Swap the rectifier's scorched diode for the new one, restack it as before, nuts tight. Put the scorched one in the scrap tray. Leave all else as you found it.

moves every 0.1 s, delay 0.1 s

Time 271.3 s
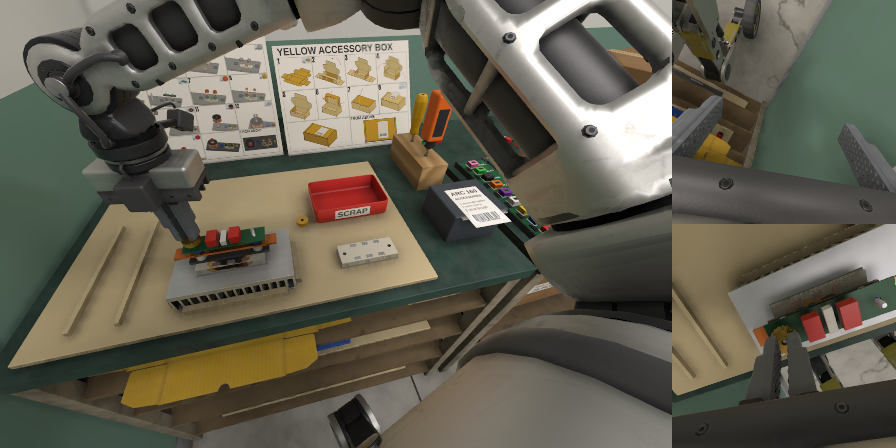C544 R442565317500600500600500496008e511489318 L420538180500600500414500449110e421473252 E470545

R500501500500557500500
R501504500500536500500
R500506500500513500500
R500505500
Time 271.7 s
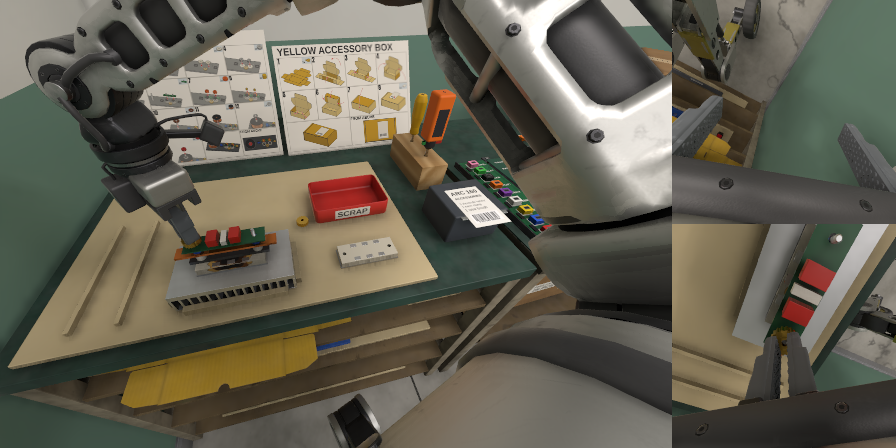C544 R442566317500600500577500436008e510485314 L420538180500600500414500449110e421473252 E470545

R500505500
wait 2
R500505500500475500500
R500505500500450500500
R500505500500439500500
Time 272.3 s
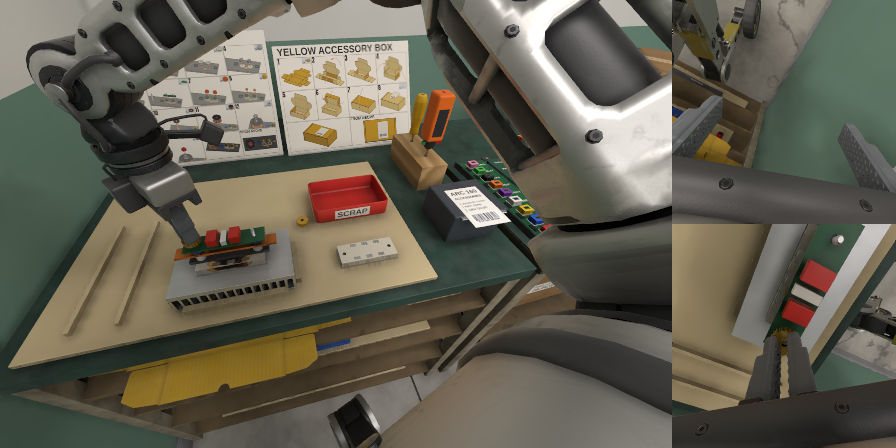C544 R442566317500600500584500445009e510486315 L420538180500600500414500449110e421473252 E470545

R500505500500437500500e503513511
R500505500500437500500e502512509
R500505500500438500500
R500505500500438500500
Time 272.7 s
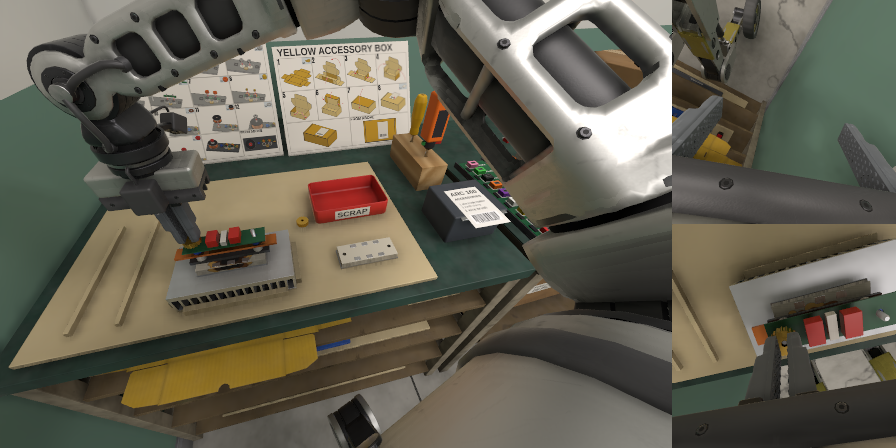C544 R442566317500600500595500530008e511491320 L420538180500600500414500449110e421473252 E470545

R500505500500437500500
R500505500500437500500
R500505501500437500500
R500505501500437500500
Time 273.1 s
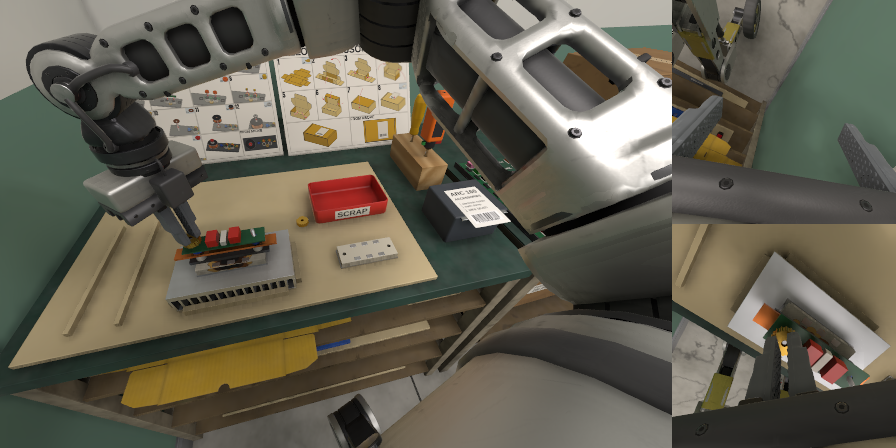C544 R442566317500600500525500597008e513498324 L420538180500600500414500449110e421473252 E470545

R500505501500438500500e501511505
R500505501500438500500e501509504
R500505501500437500500
R500505501500437500500
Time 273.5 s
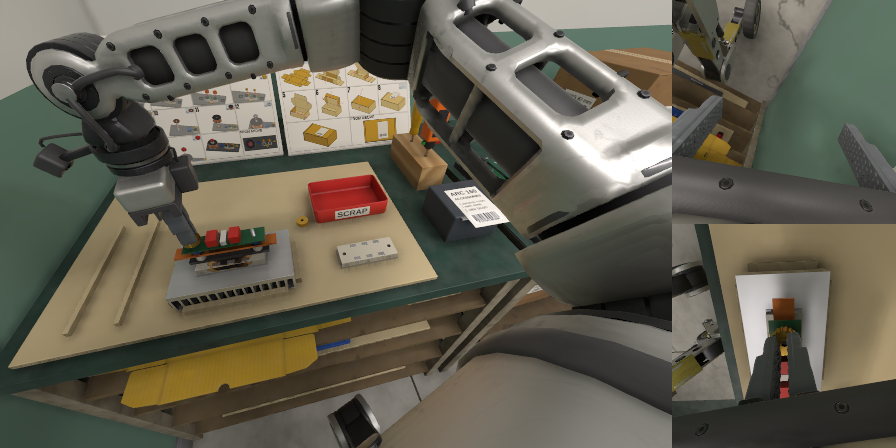C544 R442566317500600500440500580009e513502326 L420538180500600500414500449110e421473252 E470545

R499505501500438500500
R499505501500438500500
R499505501500437500500
R499505500500437500500e501509503
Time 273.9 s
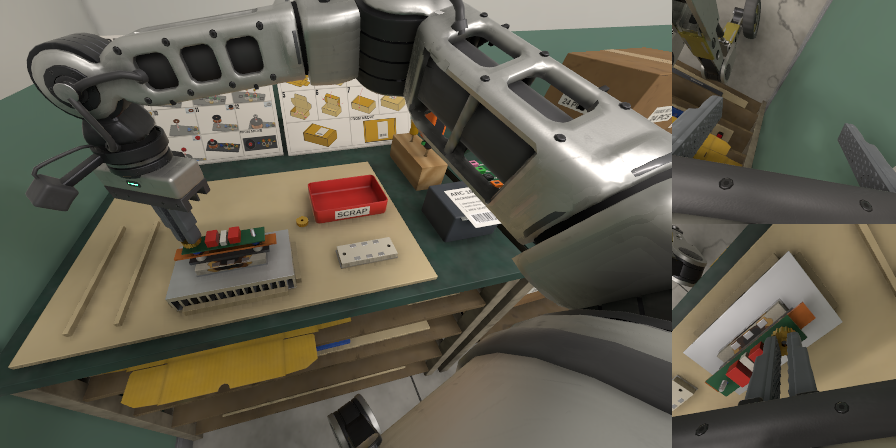C544 R442566317500600500401500514009e513505327 L420538180500600500414500449110e421473252 E470545

R499505500500438500500e500507502
R499505500500438500500e500508502
R500504500500442500500e500508502
R500501500500462500500
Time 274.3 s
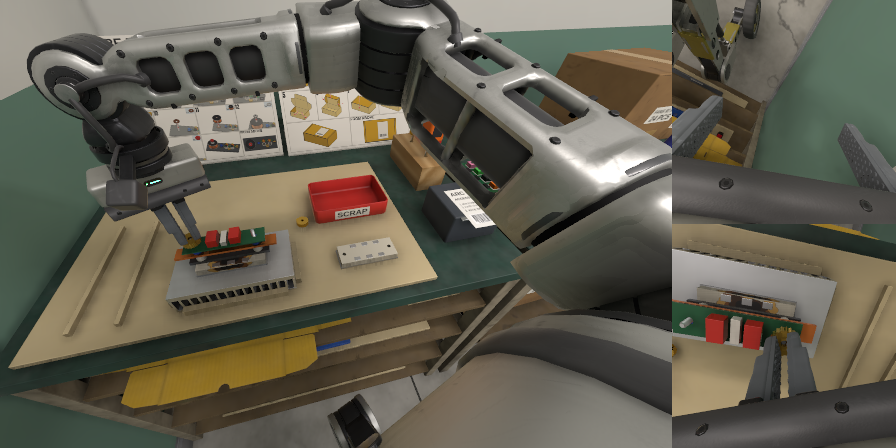C544 R442566317500600500435500424008e513508328 L420538180500600500414500449110e421473252 E470545

R500498500500488500500
R500497500500519500500
R500497501500543500500
R499499501500554500500
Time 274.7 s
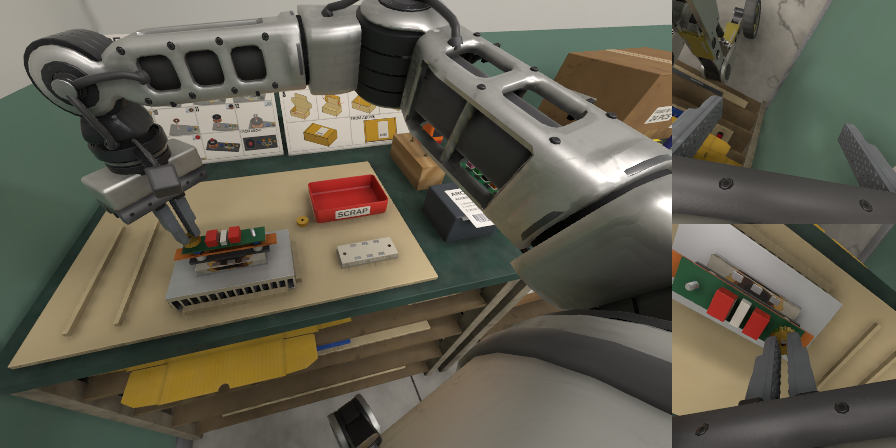C544 R442565317500600500435500424008e513507328 L420538180500600500414500449110e421473252 E470545

R500500500500556500500
R500500500500556500500e501492498
R500500500500556500500
R500500500500556500500
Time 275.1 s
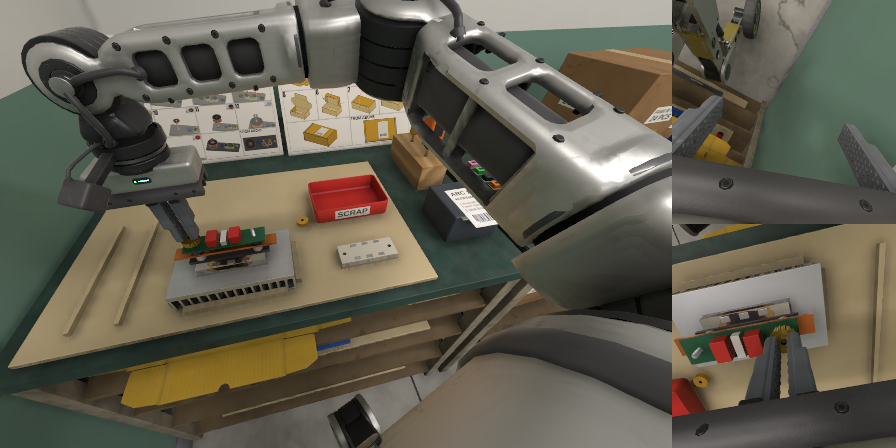C544 R442565317500600500401500485008e513505327 L420538180500600500414500449110e421473252 E470545

R500501500500556500500
R500500500500556500500e500489496
R500500500500557500525
R500500500500558500500
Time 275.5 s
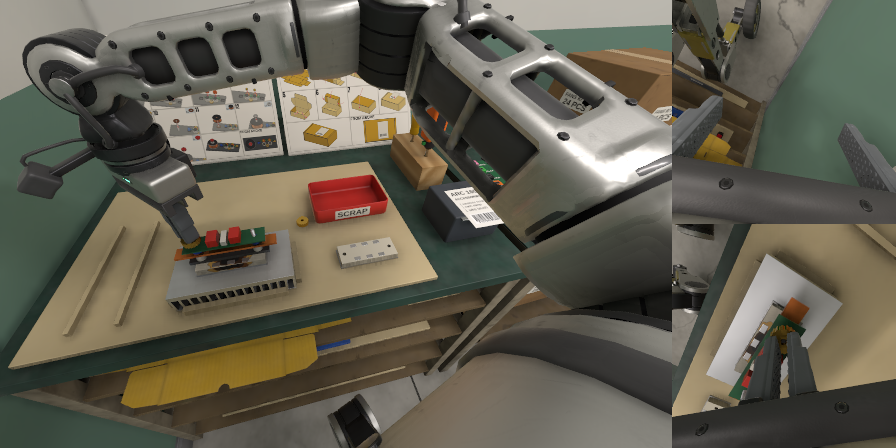C544 R442565317500600500429500570008e513501325 L420538180500600500414500449110e421473251 E470545

R500500500500560500500
R500500500500561500500
R500500500500557500500
R500500500500536500500
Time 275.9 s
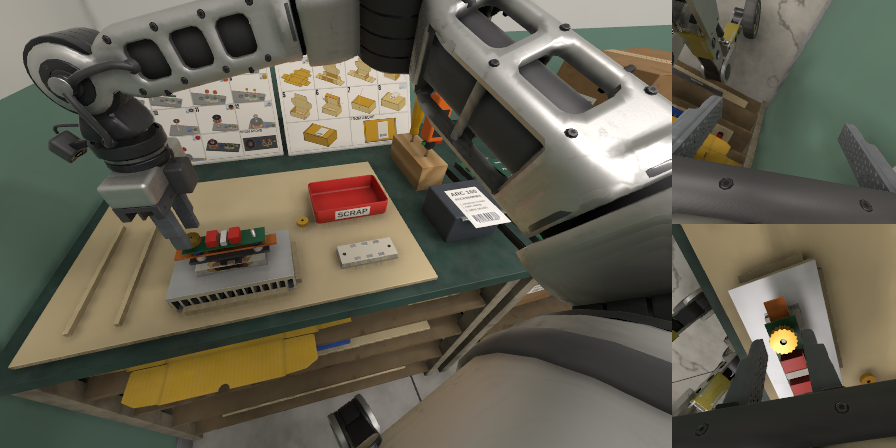C544 R442565317500600500508500600033e513497324 L420538180500600500414500449110e421473252 E470545

hold
R500500500500502500500
hold
hold
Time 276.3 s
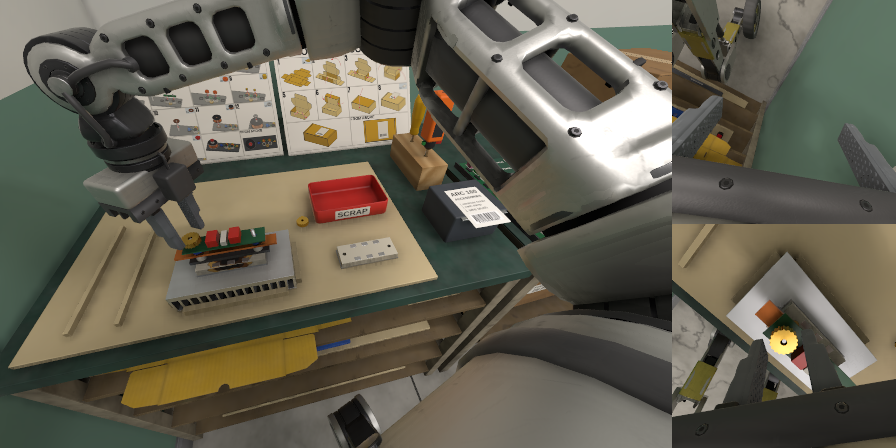C544 R442565317500600500530500596033e513497323 L420538180500600500414500449110e421473251 E470545

R500505500
R500509500
R500509499
R500505500501500500467
R500502500
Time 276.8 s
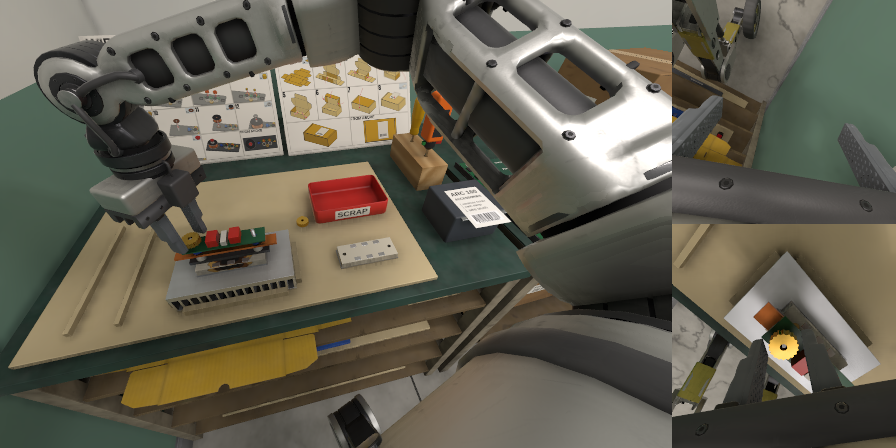C544 R442568317500600499529500596033e512498324 L420538180500600500414500449110e421473251 E470545

R500501500500500500500
hold
R500501500500497500500
R500500500500481500500e500500500
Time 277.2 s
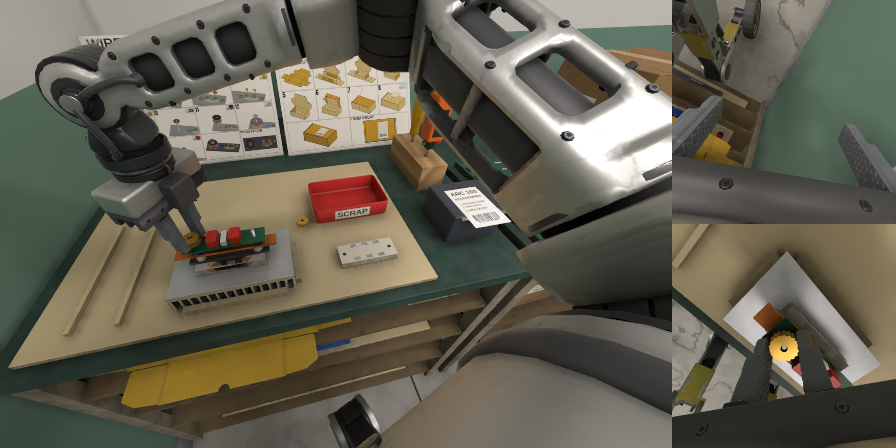C544 R442568317500600500529500596025e512498324 L420538180500600500414500449110e421473252 E470545

R500500500500463500500
R500499500500454500500
R500498500500453500500
R500498500500453500500
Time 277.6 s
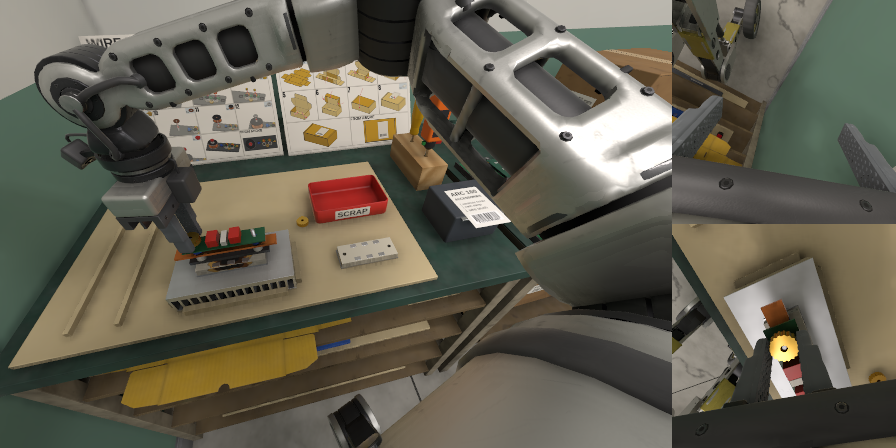C544 R442568317500600500485500599025e512500324 L420538180500600500414500449110e421473251 E470545

R500499500500456500500
R500500500500472500500
R500499500500489500500
hold
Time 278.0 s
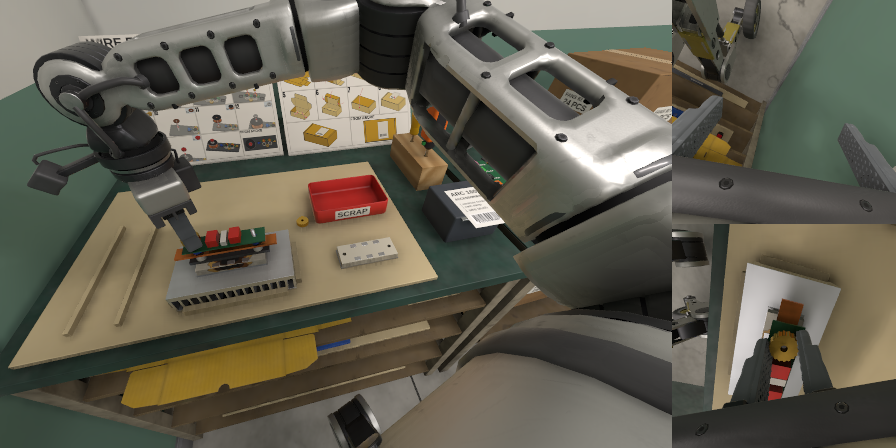C544 R442568317500600500433500574025e513503326 L420538180500600500414500449110e421473251 E470545

R500500500
R500499500
R500495500
R500489501500501500500
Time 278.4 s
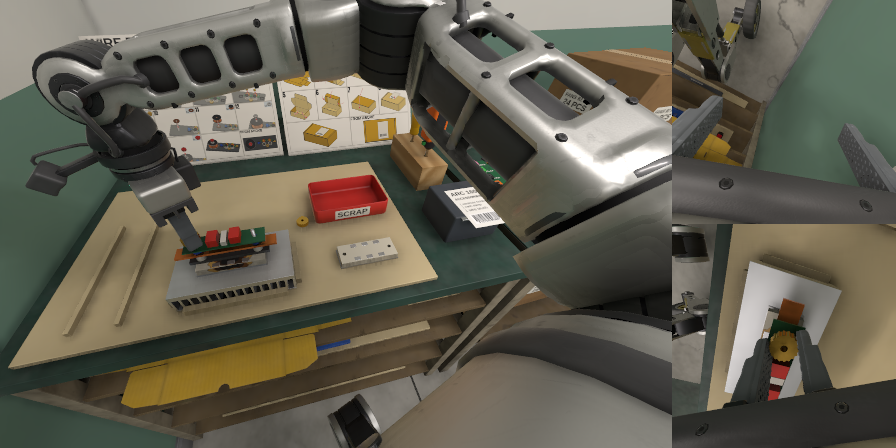C544 R442567317500600500432500573025e513502326 L420538180500600500414500449110e421473251 E470545

R498484508500505500500
R497483517500510500500
R494489530500517500500
R492497540500524500500
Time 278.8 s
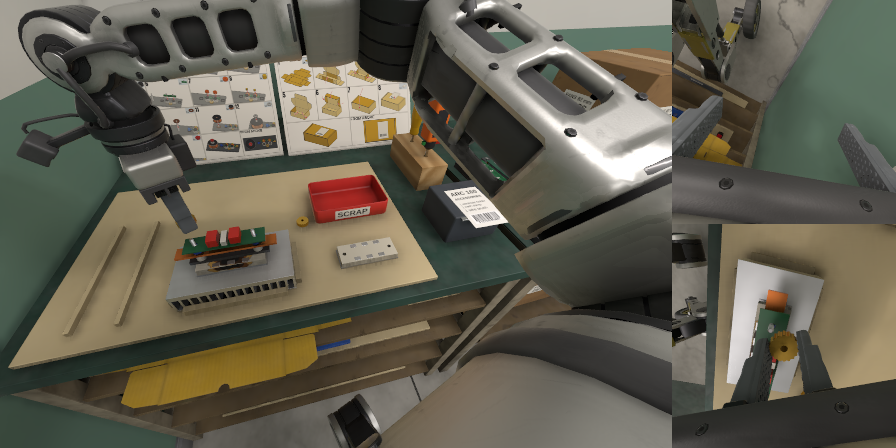C544 R441561322500600500440500580025e513501325 L420538180500600500414500449110e421473252 E470545

R492508544500526500500
R493516541500524500500
R494529530501517500500
R496541519501511500500e491520500
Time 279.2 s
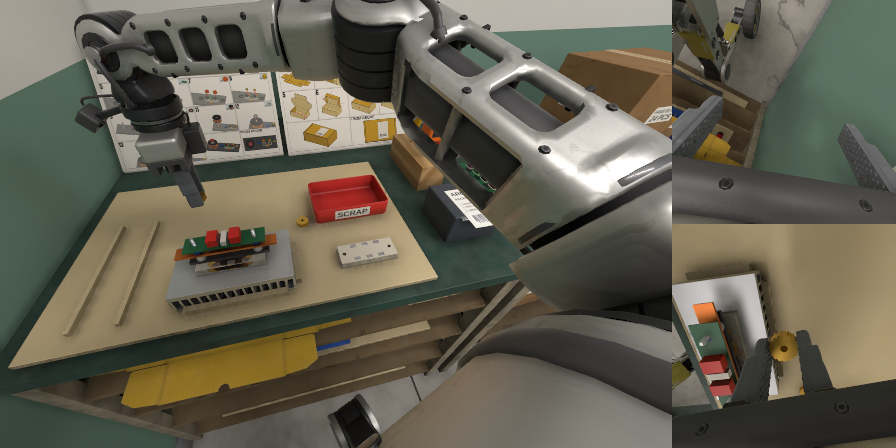C544 R438567341501600499473501596025e508508324 L420538180500600500414500449110e421473251 E470545

R498548508
R500548503
R500541499
R500531499
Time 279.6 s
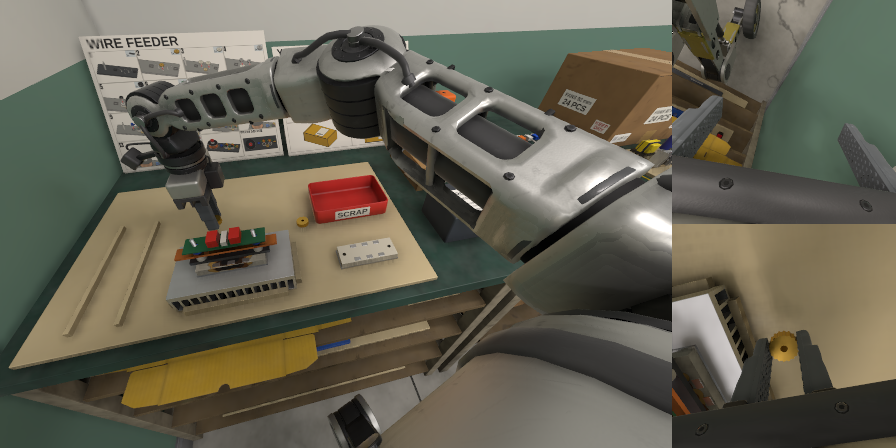C544 R438585343501600500477500597025e506515325 L420538180500600500414500449110e421473251 E470545

R500520500
R500513500
R500506500
hold
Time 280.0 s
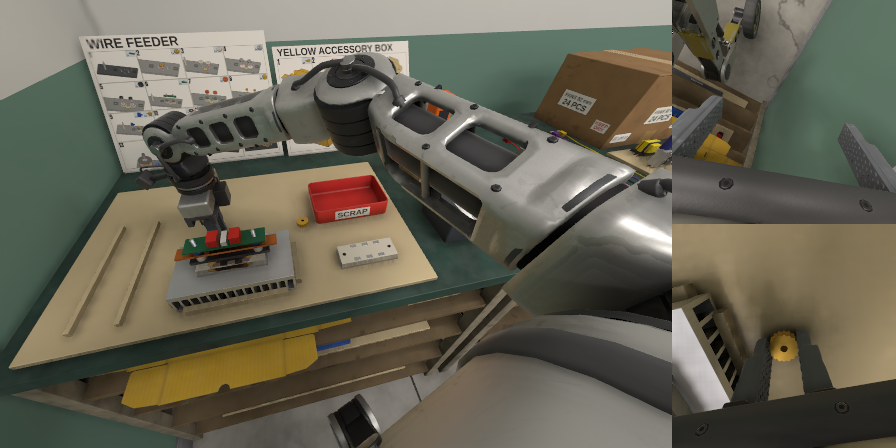C544 R438593343500600500477500597025e505520325 L420538180500600500414500449110e421473251 E470545

hold
R500501500500500500511
hold
hold
hold
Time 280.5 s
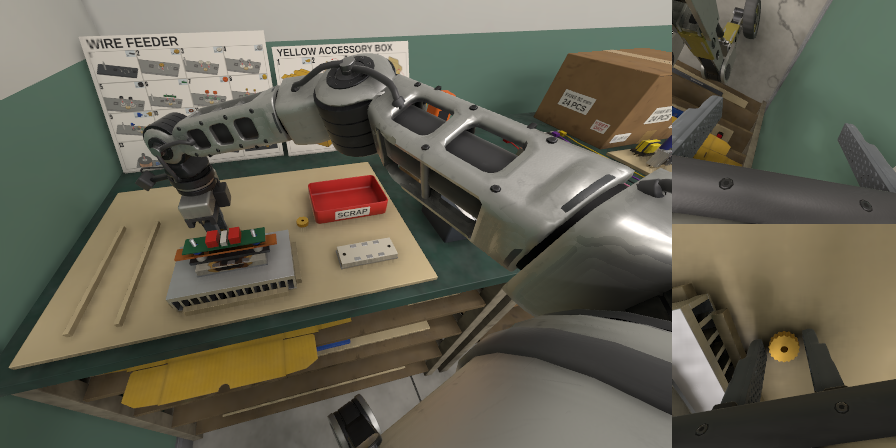C544 R438594343500600500477500597036e505521325 L420538180500600500414500449110e421473251 E470545

R500496500
R500490500
R500479500
R500466500
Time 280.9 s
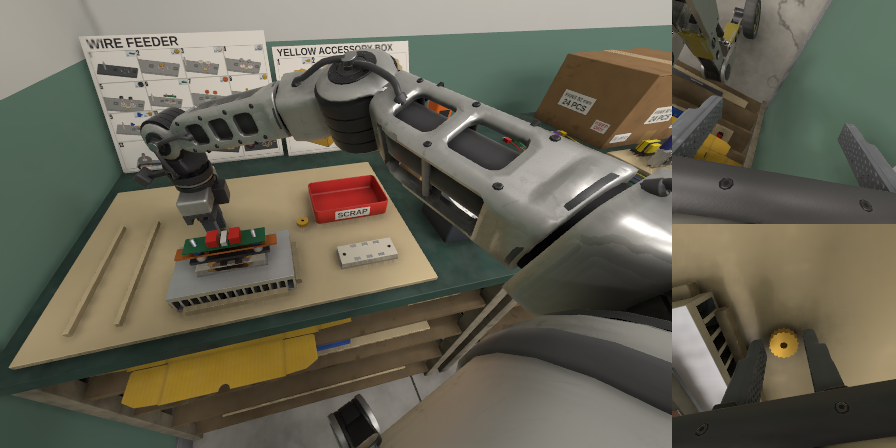C544 R438591343500600500477500597036e505520325 L420538180500600500414500449110e421473251 E470545

R500455499
R501449498
R506451492500500500506
R513459482
